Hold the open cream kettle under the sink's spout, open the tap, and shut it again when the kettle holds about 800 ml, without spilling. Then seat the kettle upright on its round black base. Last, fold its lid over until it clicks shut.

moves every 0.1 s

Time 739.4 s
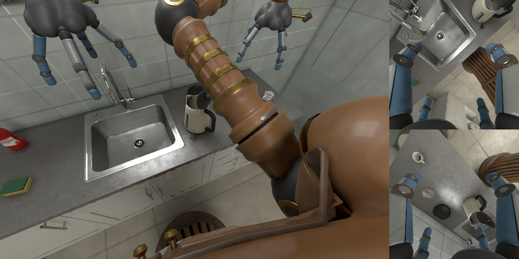C553 R576581409500600500408500461195t500390679i609500679m500609679r391500679e493533350 L429562345500600500592500539195t500610679i610500679m500390679r390500679e359517273

R500499499 L500499498i499500500m500501500r501500500
R502500499500500498500 Lt500494500i494500500m500506500r506500500
R506500500500499495500 Lt500488500i488500500m500512500r512500500
R510501502499498491500 Lt500489500i488500500m500512500r512500500
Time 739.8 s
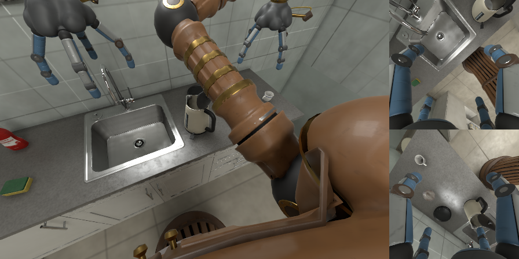C553 R577582409504600500408504461195t500390679i609500679m500609679r391500679e492535350 L429562345500600500592500539187t500604679i604500679m500397679r396500679e359517272

R514501503499497488500 Lt500491500i489500500m500511500r511500500
R516502504499496485500 Lt500494500i489500500m500511500r511500500
R518501504499496482500 L501500499t500495500i489500500m500511500r511500500
R518501503499495481500 Lt500495500i489500500m500511500r511500500
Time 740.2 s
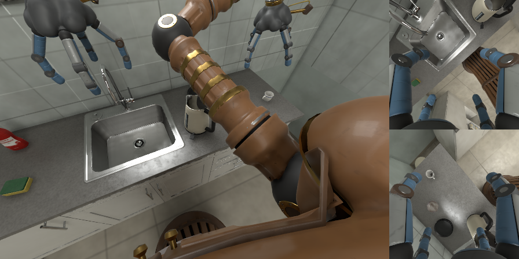C553 R586582412529596498415525455195t500390679i609500679m500609679r391500679e489544351 L429562345500600500592500539161t500593679i588500679m500412679r412500679e359517273

R516500502499495481500 Lt500493500i489500500m500511500r511500500
R514499501499495481500 Lt500492500i489500500m500511500r511500500
R513499499499494482500 Lt500491500i488500500m500511500r512500500
R511499498499494482500 Lt500491500i488500500m500512500r512500500
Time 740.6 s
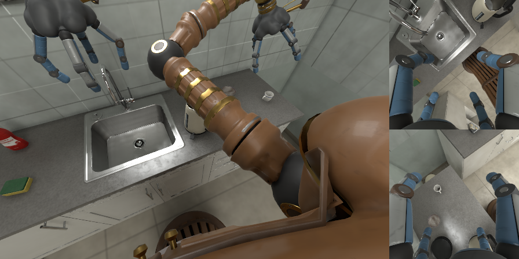C553 R593582412554584500429545447195t500390679i609500679m500609679r391500679e483557349 L430562345500600500592500539138t500583679i574500679m500425679r426500679e359517273

R510500497499494481500 Lt500491500i488500500m500512500r512500500
R508499495499493481500 Lt500491500i488500500m500512500r512500500
R506498493499493482500 Lt500491500i488500500m500512500r512500500
R505498492499493483500 Lt500491500i488500500m500512500r512500500
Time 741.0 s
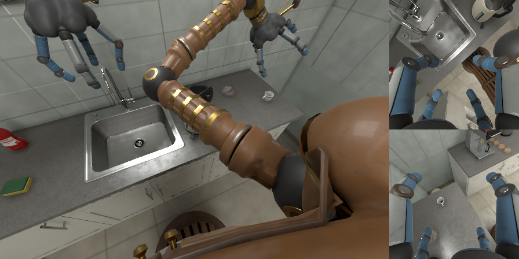C553 R596581411572569505446560440195t500390679i609500679m500609679r391500679e476574343 L430562345500600500592500539116t500573679i562500679m500437679r438500679e359517273

R504498491499493482500 Lt500489500i488500500m500512500r512500500
R503497490499492482500 Lt500488500i487500500m500513500r513500500
R501496490499492483500 Lt500488500i487500500m500513500r513500500
R501495489500492483500 Lt500487500i487500500m500513500r513500500
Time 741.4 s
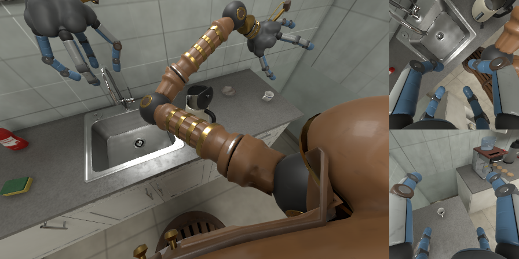C553 R598578407588546515474570434195t500390679i609500679m500609679r391500679e471591334 L430562345500600500592500539084t500558679i546500679m500454679r454500679e359517273

R501494488500492482500 Lt500487500i487500500m500513500r513500500
R500494488499492482500 Lt500487500i487500500m500513500r513500500
R500493489499492483500e504547475 L501499499t500487500i487500500m500513500r513500500
R500492489500493483500e507546476 Lt500487499i487500499m500513499r513500499
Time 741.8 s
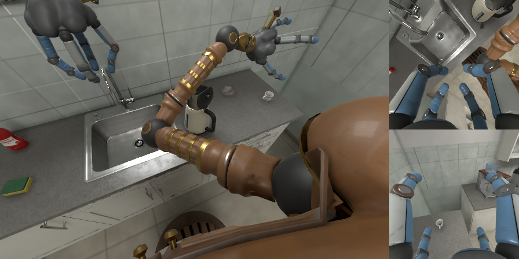C553 R597574403594522526502573431195t500390679i609500679m500609679r391500679e469610322 L429562345500600500592500539053t500541679i531500680m500469680r469500680e360517273

R500492489500493482500e509545475 Lt500487499i493500499m500508499r507500499
R500492489499494482500e512544475 Lt500487499i494500499m500506499r506500499
R499492489499494482500e517544475 Lt500489500i496500500m500505500r504500500
R500493489499494482500 Lt500497500i498500499m500501499r502500499
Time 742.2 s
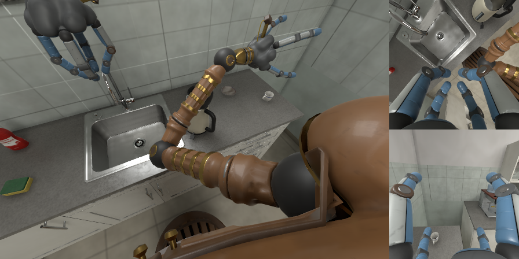C553 R596570399593496535529567432195t500390679i609500679m500609679r391500679e474629311 L429562345500600500592500539030t500526679i524500679m500477679r476500679e360517273

R500494490499495482500 Lt500494497i486500494m500514494r514500494
R500495492499495482500 Lt500498500i498500500m500501500r502500500
R500496494499495482500 Lt500497501
R500497495498495482500 Lt500499502i505500503r495500503
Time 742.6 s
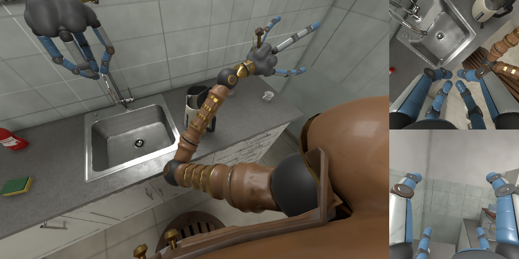C553 R595567397587475542548557433195t500390679i609500679m500609679r391500679e485647300 L429562345500600500592500539023t500524678i519500677m500481677r481500677e359517273

R500499496498496482500 Lt500497499i495500498m500505498r505500498
R500501498498496482500 Lt500488493i483500490m500518490r517500490
R500503500497495482500 Lt500499501i502500501m500499501r498500501
R499504502496495482500 Lt500502502
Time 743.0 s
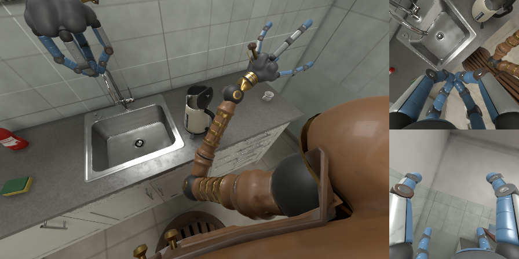C553 R593567397572452550568535436195t500390679i609500679m500609679r391500679e503663290 L429562346500600500592500539012t500518677i514500675m500486675r486500675e359517273

R498505504496494482500 Lm500490505
R498506506496494483500
R498507507496494483500
R497508507496494483500
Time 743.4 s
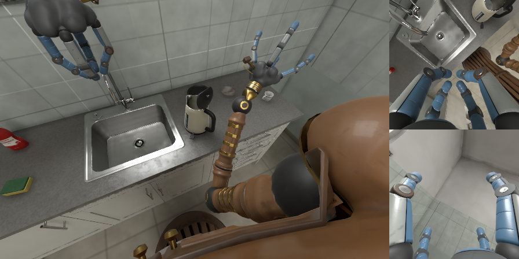C553 R591570400553439559580511441195t500390679i609500679m500609679r391500679e527674280 L429562346500600500592500539023t500521679i522500679m500478679r478500679e359517273

R497509507495493483500
R496509507494493483500
R494509507494493483500
R493510506494493483500e563499482
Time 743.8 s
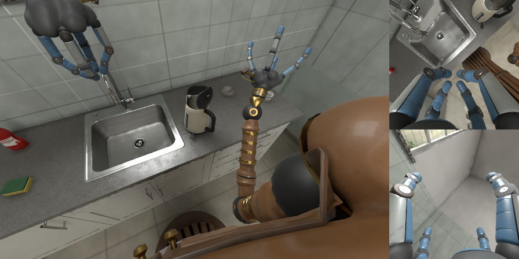C553 R588573404533434568585488448195t500390679i609500679m500609679r391500679e556678271 L429562346500600500592500539023t500521679i522500679m500478679r478500679e359517273

R492511504494494484500e558495482
R491511501494494484500e556492481
R489512498493494483500e555489480
R488514494493494483500e553485477
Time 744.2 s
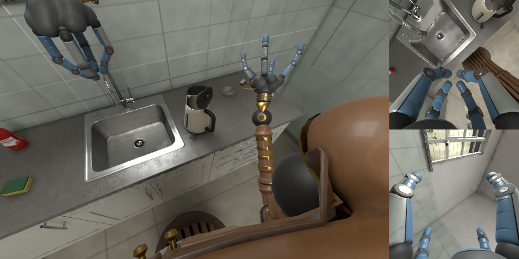C553 R583579406510436577583462458195t500390679i609500679m500609679r391500679e582674261 L429562346500600500592500539023t500521679i522500679m500478679r478500679e359517273

R486515490493494483500e550482475
R486517487492495483500e548479473
R486520483492495483500e545477470
R485521479492495483500e541474468
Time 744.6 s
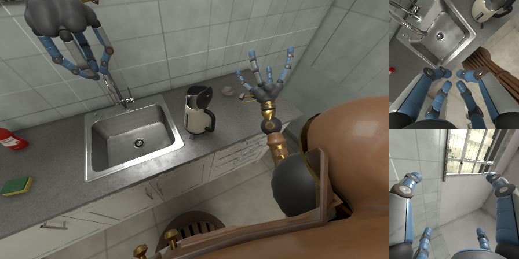C553 R576588401489446584573438470195t500390679i609500679m500609679r391500679e602666248 L429562346500600500592500539023t500521679i522500679m500478679r478500679e359517274

R486523476492496483500e537473466
R487524474492496484500e534470466
R487526473491495484500
R487526473491495483500
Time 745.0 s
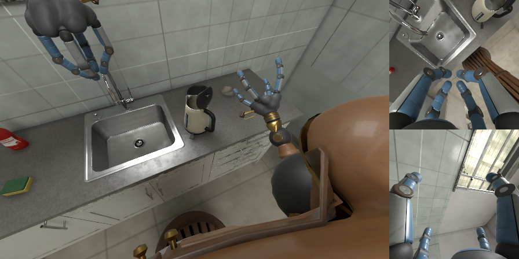C553 R569602390471465589554417485195t500390679i609500679m500609679r391500679e616653231 L429562346500600500592500539023t500521679i522500679m500478679r478500679e359517274

R487527474491495483500
R486527476491494484500
R486528477491493484500
R485529479491493484500e522471487
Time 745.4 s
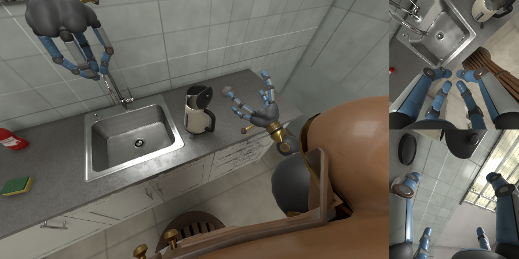C553 R563616380458487590533406501195t500390679i609500679m500609679r391500679e627638220 L429562346500600500592500539023t500521679i522500679m500478679r478500679e359517274

R483529480492492484500e516478492
R480530482493491484500e516480499
R477531483493490485500e509489502
R474532484494490485500e497506502
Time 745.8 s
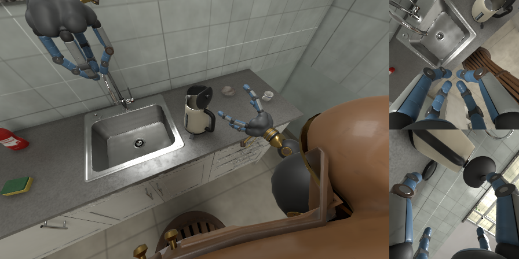C553 R553631372446507584509401514195t500390679i609500679m500609679r391500679e632631217 L429562346500600500592500539023t500521679i522500679m500478679r478500679e359517274

R471533484495488485500e486519503
R469531485496487486500e482524505
R470527486498488489500e492515510
R474522487498490491500e503505512
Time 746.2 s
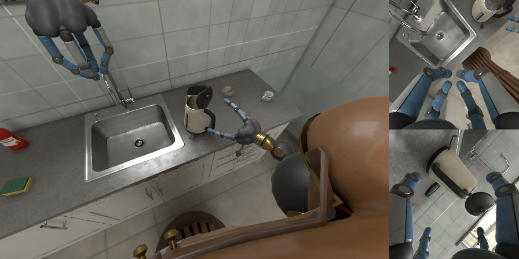C553 R540645366435522573488402518195t500390679i609500679m500609679r391500679e626638218 L429562346500600500592500539023t500521679i522500679m500478679r478500679e359517274

R481515490499493493500
R489509494499495496500
R496503497
hold
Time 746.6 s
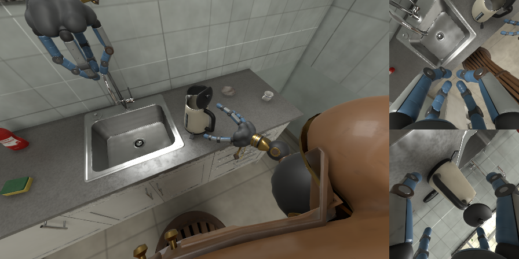C553 R536649364432526569482403518195t500390679i609500679m500609679r391500679e628638221 L429562346500600500592500539023t500521679i522500679m500478679r478500679e359517274

hold
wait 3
R499499497 L499499497
hold
L499499497
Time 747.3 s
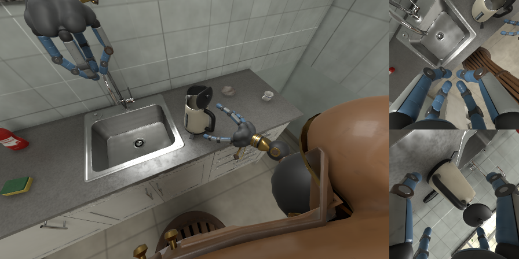C553 R536648363432526569482403519195t500390679i609500679m500609679r391500679e628638221 L429562346500600500592500539023t500521679i522500679m500478679r478500679e358517274

hold
R500499499
R499499500t500503500i497500500m500497500r503500500
R495502503t500505500i495500500m500495500r505500500
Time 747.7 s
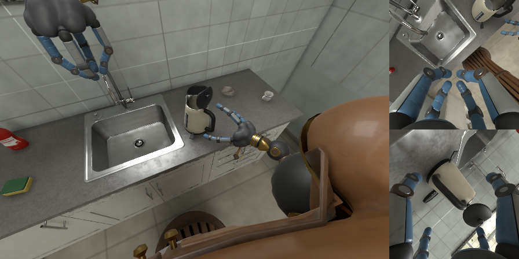C553 R535648364432526569482403518195t500392679i608500679m500608679r392500679e628638221 L429562346500600500592500539023t500521679i522500679m500478679r478500679e358517274

R491505507
R487507510t500504500i496500500m500496500r504500500
R485509512t500503500i496500500m500496500r504500500
R485509512t500503500i496500500m500496500r504500500
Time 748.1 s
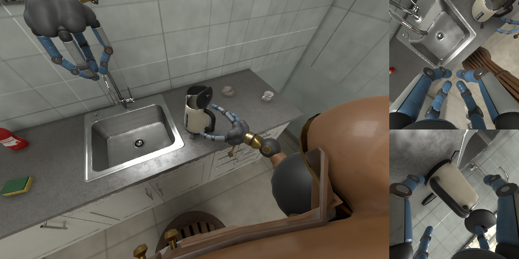C553 R530652368432526569482403518186t500397679i603500679m500603679r397500679e624645227 L429562346500600500592500539023t500521679i522500679m500478679r478500679e358517274

R486507511500499500500t500503500i496500500m500496500r504500500
R490506509t500503500i496500500m500496500r504500500
R493505506t500503500i496500500m500496500r504500500
R496503502t500503500i496500500m500496500r504500500
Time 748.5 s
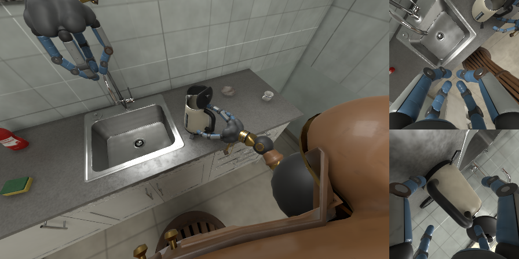C553 R525655373431526568482403518176t500401679i597500679m500597679r403500679e620650232 L429562346500600500592500539023t500521679i522500679m500478679r478500679e358517273

Rt500503500i496500500m500496500r504500500
Rt500503500i496500500m500496500r504500500
Rt500503500i496500500m500496500r504500500
Rt500503500i496500500m500496500r504500500
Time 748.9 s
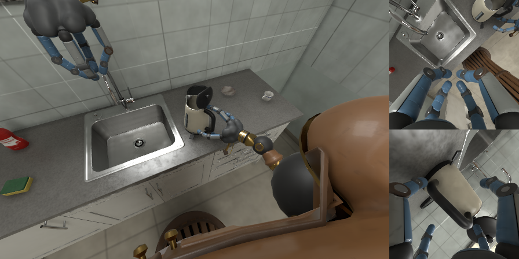C553 R525655373431526568482403518168t500405679i593500679m500593679r407500679e620651232 L429562346500600500592500539023t500521679i522500679m500478679r478500679e358517273

Rt500503500i496500500m500496500r504500500
Rt500503500i496500500m500496500r504500500
Rt500504500i496500500m500496500r504500500
Rt500501500i496500500m500496500r504500500
R499499499t500499500i496500500m500496500r504500500
Ri496500500m500496500r504500500
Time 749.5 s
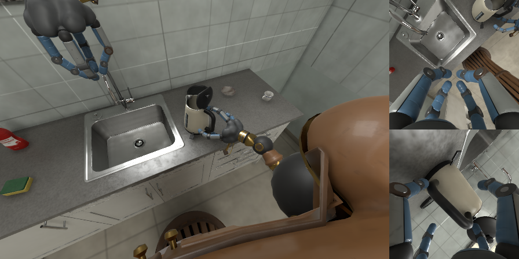C553 R525655373431526568482403518159t500408679i586500679m500586679r414500679e620651232 L429562346500600500592500539023t500521679i522500679m500478679r478500679e358517273

Ri496500500m500496500r504500500
Ri496500500m500496500r504500500
Ri496500500m500496500r504500500
Ri496500500m500496500r504500500
Ri496500500m500496500r504500500
Ri495500500m500495500r505500500
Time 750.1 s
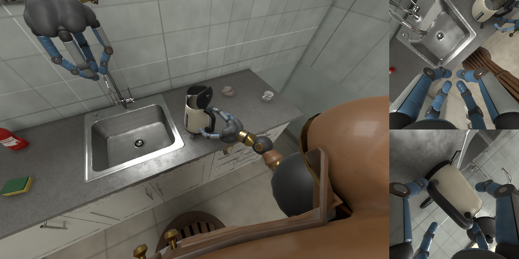C553 R525655373431526568482403518153t500407679i579500679m500579679r421500679e619651232 L429562346500600500592500539023t500521679i522500679m500478679r478500679e358517273

Rm500495500
Ri495500500m500495500r505500500
Ri495500500m500501500r505500500
Ri495500500m500501500r505500500
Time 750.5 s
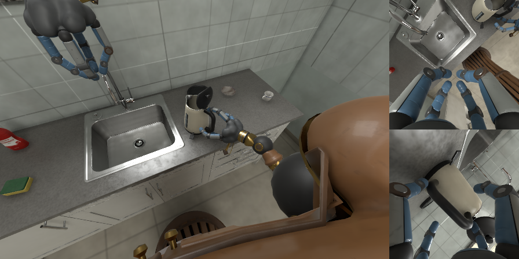C553 R525655373431526568482403518151t500407679i574500679m500577679r426500679e619651232 L429562346500600500592500539023t500521679i522500679m500478679r478500679e359517273

Ri495500500r505500500
Ri495500500r505500500
Ri495500500r505500500
Ri495500500r505500500
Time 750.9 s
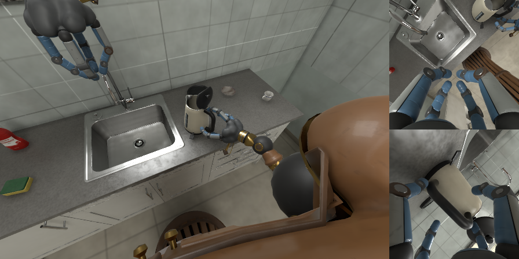C553 R525655373431526568482403518152t500407679i569500679m500578679r431500679e619651232 L429562346500600500592500539023t500521679i522500679m500478679r478500679e358517273

Ri495500500r505500500
Ri495500500r505500500
Ri495500500r505500500
Ri495500500r505500500
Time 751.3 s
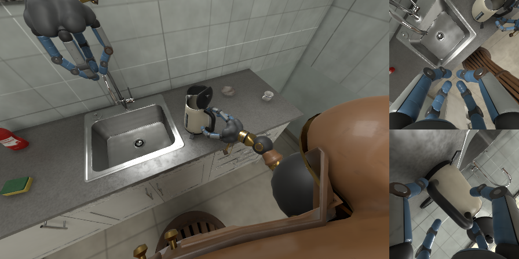C553 R525655373431526568482403518152t500407679i563500679m500578679r437500679e619651232 L429562346500600500592500539023t500521679i522500679m500478679r478500679e358517273

Ri495500500r505500500
Ri495500500r505500500
Ri495500500r505500500
Ri494500500r506500500
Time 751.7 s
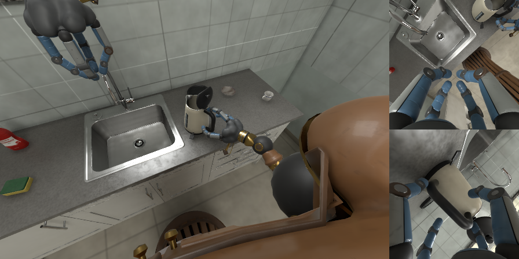C553 R525655373431526568482403518152t500407679i558500679m500578679r442500679e619651232 L429562346500600500592500539023t500521679i522500679m500478679r478500679e358517273

Ri494500500r506500500
Ri494500500r506500500
Ri494500500r506500500
Ri494500500r506500500
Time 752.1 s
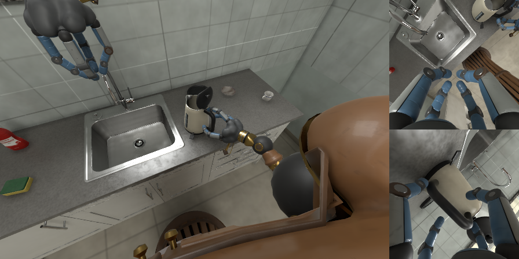C553 R525655373431526568482403518152t500407679i551500679m500578679r449500679e619651232 L429562346500600500592500539023t500521679i522500679m500478679r478500679e358517273

Ri494500500r506500500 L500500499
Ri494500500r506500500 L498505505501503501500
Ri494500500r506500500 L496512513502506503500
Ri494500500r506500500 L493520522503509505500
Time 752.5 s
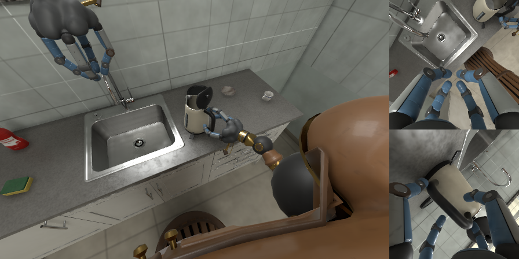C553 R525655373431526568482403518152t500407679i544500679m500578679r456500679e619651233 L428564349498600501594502535023t500521679i522500679m500478679r478500679e359519276

Ri494500500r506500500 L491526529503512506500
Ri494500500r506500500 L492532534504513508500
Ri494500500r506500500 L493534537506513510500
Ri494500500r506500500 L496534539507511511500
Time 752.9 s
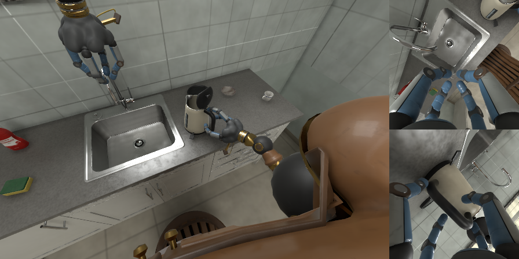C553 R525655373431526568482403518152t500407679i537500679m500578679r463500679e619651232 L424578364487599507598512517023t500521679i522500679m500478679r478500679e363525284

Ri494500500r506500500 L500532541507509511500
Ri494500500r506500500 L504530543506506511500
Ri494500500r506500500 L508529544504504511500
Ri494500500r506500500 L512529544502501511500
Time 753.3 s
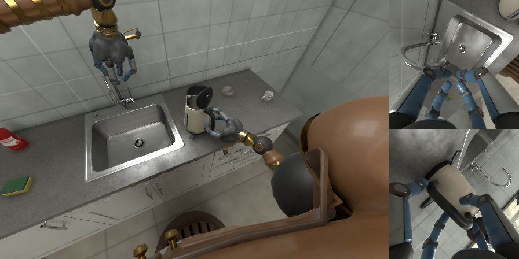C553 R525655373431526568482403518152t500407679i530500679m500578679r470500679e619651232 L425592384473595515596526509023t500521679i522500679m500478679r478500679e374529297

Ri494500500r506500500 L514530544502498510500
Ri494500500r506500500 L509532542502496510500
Ri494500500r506500500 L501534540502495510500
Ri493500499r507500499 L489534536503496510500
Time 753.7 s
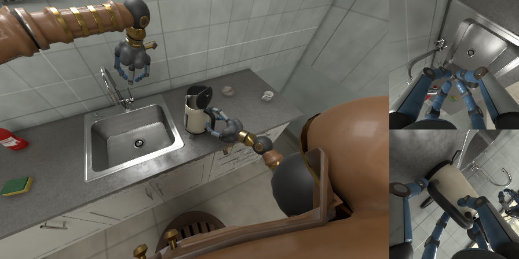C553 R525655373431526568482403518152t500407679i524500680m500578679r476500680e619651232 L428606403458590513590540514023t500521679i522500679m500478679r478500679e393537312

Ri493500499r507500499 L480535533505496510500
Ri494500500r506500500 L474534531507496509500
Ri495500500r505500500 L472534531507497509500
Ri495500500r505500500 L472533532508498509500
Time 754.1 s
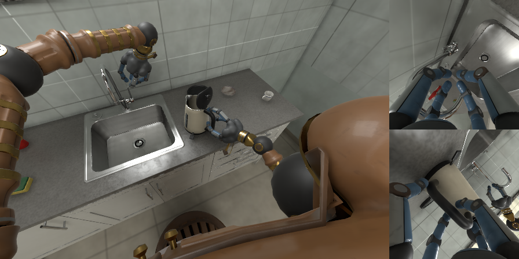C553 R525655373431526568482403518152t500407679i517500679m500578679r483500679e619651232 L418621418445582516583551522023t500521679i522500679m500478679r478500679e403547318

Ri494500500r506500500 L473531533509499508500
Ri494500500r506500500 L474528531509500507500
Ri494500500r506500500 L476524526508500506500
Rt500503500i495500499r505500499 L482518519507501505500
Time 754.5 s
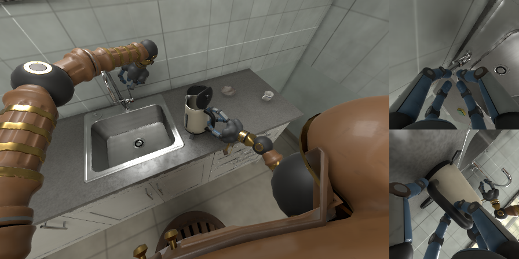C553 R525655373431526568482403518152t500407679i511500680m500578679r489500680e619651232 L407634432437574522577557530023t500522679i522500679m500478679r478500679e411559322

Rt500522500i483500489m500481499r517500489 L487511512505501504500
R500499498t500536498i468500475m500463494r531500475 L493505505503501502500
Rt500544495i459500463m500449488r541500463
Ri461499466m500449488r539499466
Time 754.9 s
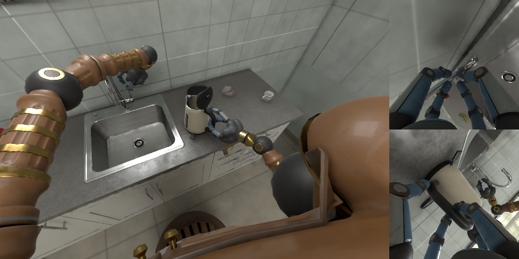C553 R525656372431526568481404519146t500411678i508501678m500576678r493501677e619651231 L403637436434571526575558532023t500521679i522500679m500478679r478500679e413562323

Rr537499467
Ri463499468m500451489r537499468
hold
R500497498
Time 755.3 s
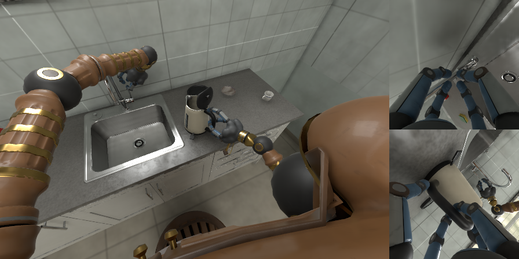C553 R525656372431526568481404519145t500411678i507501677m500576678r493501677e619651232 L403637436434571526575558532023t500521679i522500679m500478679r478500679e413562323

hold
R500497498
Ri464499469m500451488r536499469
hold
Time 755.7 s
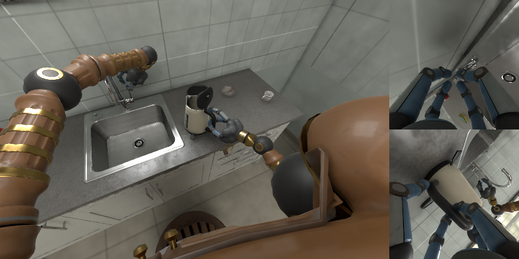C553 R525655372431526568481404519145t500411678i507501677m500576678r493500677e619651231 L403637436434571526575558532023t500521679i522500679m500478679r478500679e412562322

hold
R500489498
R498482497502500501500
R487480499503501502500
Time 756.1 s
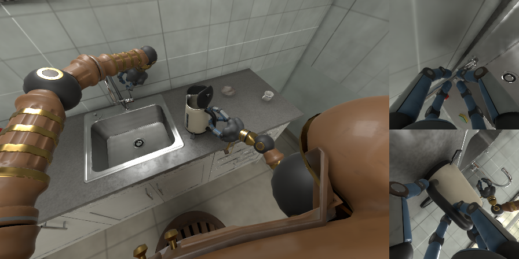C553 R525652372432527568480404519145t500410677i507499677m500575678r493499677e618651232 L403637436434571526575558532023t500521679i522500679m500478679r478500679e412562322

R473482502i464501470m500453489r535501470
R459488505
R450495507
R446498508502501503500
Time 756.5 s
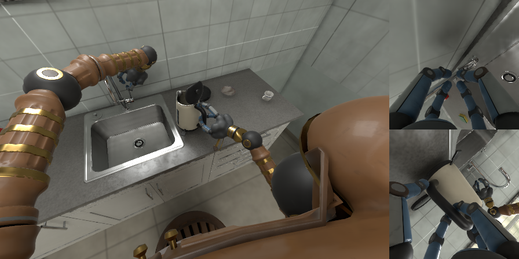C553 R510649375432527568481404519145t500410677i507500677m500575678r493500677e603663239 L403637436434571526575558532023t500521679i522500679m500478679r478500679e412562322

R446498508
R446497506
R446497502502499502500i465500471r535500471
R447498495502496502500
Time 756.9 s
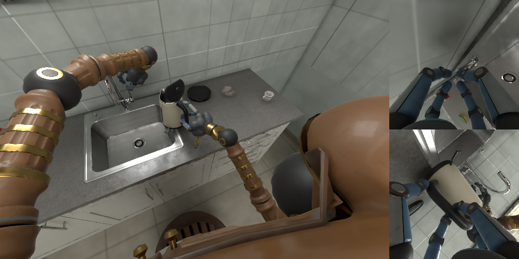C554 R486649379432526569481404519145t500410677i507500677m500575678r493500677e583673249 L404637436434571526575558532023t500521679i522500679m500478679r478500679e413562322

R448498488502491502500
R452498479502487502500
R456498471502483502500
R462500468502481502500e498501513
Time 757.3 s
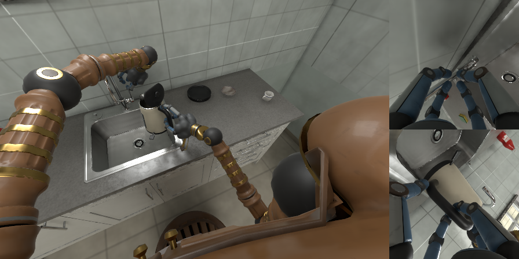C554 R467650373423527558479404516145t500410677i507499677m500575678r493499677e576676256 L404637436434571526575558532023t500521679i522500679m500478679r478500679e413562322

R466500471502480503500
R471503482501481503500
R476505496501482502500
R481509510501483502500
